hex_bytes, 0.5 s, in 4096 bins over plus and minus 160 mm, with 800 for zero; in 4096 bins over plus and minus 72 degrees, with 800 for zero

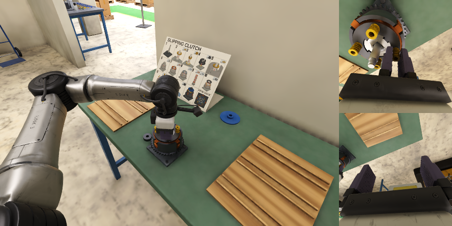R 320 177 109, 0 100 0, 52 0 -86, 94. L -10 432 390, 0 100 0, -9 0 -100, 15. Base. Camera 569, 0 65 76, 100 0 0

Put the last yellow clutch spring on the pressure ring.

8008008008008008000007FD801847800800800AED800800800
